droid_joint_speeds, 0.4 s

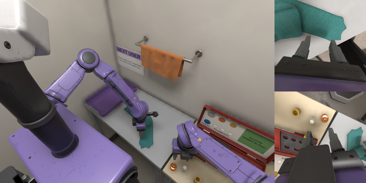R joints 123 68 44 137 63 85 12, 352 -236 952, 0 0 -100, -47 88 0, 46. L joints 114 7 45 108 -62 -53 -131, 398 28 875, 2 2 -100, -77 -63 -2, 53. Torso joints 803. Base. Camera 34 -278 1638, 56 48 -68, 60 -80 -7

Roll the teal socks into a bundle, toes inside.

[-0.01, -0.02, 0.01, 0.00, 0.01, 0.00, 0.01, 0.51, -0.04, -0.26, 0.08, -0.06, -0.03, -0.02, 0.05, 0.44, 0.000, 0.000, 0.000, 0.000]
